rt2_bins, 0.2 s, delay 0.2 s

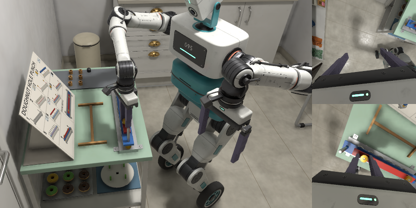R 485 21 93, 0 0 -100, -13 -99 0, 38. L 430 449 300, 0 0 -100, 0 -100 0, 128. Base. Camera 998 816 972, -50 -59 -64, -79 61 6

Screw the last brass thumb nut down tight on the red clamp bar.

0 128 128 128 128 128 213 179 128 128 128 128 128 128 0 128 128 128
